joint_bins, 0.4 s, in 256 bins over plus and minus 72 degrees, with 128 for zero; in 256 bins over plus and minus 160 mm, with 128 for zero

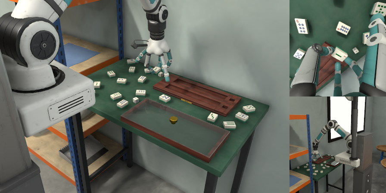R joints -8 44 95 1 36 17, 646 84 78, 9 2 -100, 98 -18 8, 40, tips 0 -28 146, 108 -35 134, 17 23 146, -16 22 146, -108 -35 134. Torso joints 697. Base. Camera -209 -632 612, 63 58 -52, 68 -73 1

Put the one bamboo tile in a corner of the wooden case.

141 129 132 129 120 119 61 128 128 128 128 128 128 128 128 128 128 128 128 128 128 128 128 128 128 128
